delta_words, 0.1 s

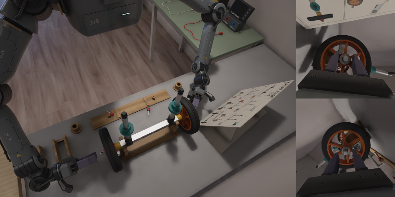R -199 767 183, 91 2 42, -23 87 45, 42. L 254 766 413, -38 7 -92, 5 -99 -9, 42. Base. Camera 885, 4 84 54, 100 -4 0

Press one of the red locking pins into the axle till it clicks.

R left 2 up 1 away 2 tipnear 1 tipleft 1 close 25 L right 5 up 1 away 9 close 1 B500500500
